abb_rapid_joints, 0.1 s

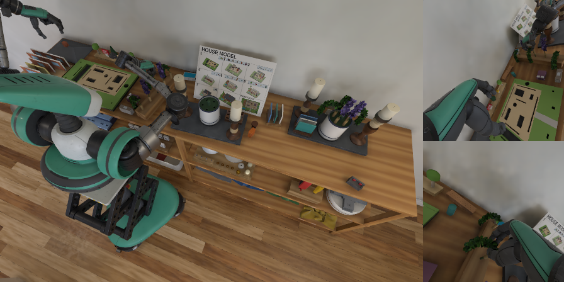R joints 96 17 -72 96 47 -103 76, 561 12 958, 0 -4 -100, 99 -17 1, 17, tips 16 39 124, 23 71 127, 3 69 127, -10 40 66, -21 39 60. L joints 107 69 -41 78 97 -108 -20, 479 429 1178, 1 0 -100, -82 58 -1, 64, tips 14 -7 125, 24 -86 126, 7 -86 125, -10 -40 66, -21 -39 60. Torso joints 174. Base. Camera -138 -660 1815, 45 20 -87, 37 -93 -2
T_ROB_R: MoveAbsJ [96.4,17.0,-72.4,96.0,47.1,-102.9,76.4], vmax, fine, tool0;
T_ROB_R: g_MoveTo 16.6;
T_ROB_R: Set_thumb [15.9,38.5,124.0];
T_ROB_R: Set_index [22.5,71.0,126.8];
T_ROB_R: Set_middle [3.1,69.3,127.4];
T_ROB_R: Set_ring [-9.8,40.3,66.1];
T_ROB_R: Set_little [-21.0,39.2,59.6];
T_ROB_L: MoveAbsJ [107.4,68.9,-41.4,78.0,96.7,-108.0,-20.0], vmax, fine, tool0;
T_ROB_L: g_MoveTo 64.1;
T_ROB_L: Set_thumb [14.5,-6.7,124.6];
T_ROB_L: Set_index [23.8,-85.8,125.7];
T_ROB_L: Set_middle [6.7,-85.9,125.2];
T_ROB_L: Set_ring [-9.8,-39.8,65.9];
T_ROB_L: Set_little [-21.4,-39.3,59.7];
Set_torso [173.9];
Set_base [0.0,0.0,0.0];

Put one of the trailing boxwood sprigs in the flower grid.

T_ROB_R: MoveAbsJ [99.6,17.1,-69.0,95.2,49.9,-105.7,73.3], vmax, fine, tool0;
T_ROB_R: g_MoveTo 1.6;
T_ROB_R: Set_thumb [15.8,44.6,122.2];
T_ROB_R: Set_index [22.4,68.7,126.5];
T_ROB_R: Set_middle [4.1,65.3,126.4];
T_ROB_R: Set_ring [-9.9,40.5,65.3];
T_ROB_R: Set_little [-21.5,39.5,59.0];
T_ROB_L: g_MoveTo 64.2;
T_ROB_L: Set_thumb [14.5,-6.8,124.6];
T_ROB_L: Set_index [23.7,-86.0,125.7];
T_ROB_L: Set_middle [6.6,-86.1,125.2];
T_ROB_L: Set_ring [-9.8,-39.9,66.1];
T_ROB_L: Set_little [-21.2,-39.4,59.5];
Set_base [0.0,-0.2,0.0];
